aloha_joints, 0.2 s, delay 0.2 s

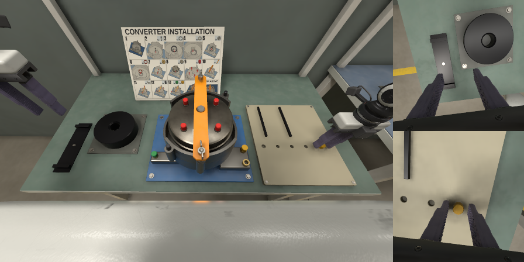R joints 76 80 -94 94 86 -72 15, 400 -492 18, 0 0 -100, -1 -100 0, 38. L joints 91 75 -80 99 92 -101 23, 425 437 192, 0 0 -100, -1 -100 0, 60. Torso joints 338. Base. Head 0 57. Camera 140 0 520, 54 0 -84, 0 -100 0
[1.584, 1.315, -1.393, 1.722, 1.605, -1.762, 0.402, 0.47, 1.328, 1.401, -1.648, 1.639, 1.506, -1.262, 0.259, 0.30, 0.338, 0.000, 0.000, 0.000, -0.002, 1.000]

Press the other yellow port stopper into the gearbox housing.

[1.585, 1.316, -1.393, 1.722, 1.605, -1.762, 0.402, 0.47, 1.318, 1.407, -1.648, 1.647, 1.501, -1.246, 0.262, 0.08, 0.338, 0.000, 0.000, 0.000, 0.000, 0.999]
